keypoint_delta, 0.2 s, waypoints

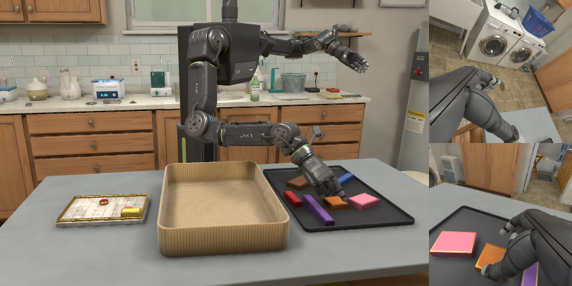R 318 374 790, 57 82 10, 17 0 -99, 37, tips 13 5 105, 13 74 105, 5 37 62, -8 34 55, -18 33 50. L 553 66 1323, -9 33 -94, -93 -36 -4, 81, tips 13 10 103, 18 -89 104, 3 -89 105, -11 -90 102, -24 -88 86. Base. Camera 1221, 0 29 96, 100 1 0

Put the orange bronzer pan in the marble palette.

R500503500500500505501499496t500500500i500500500m500500499l500500500 L500500500 B501500501
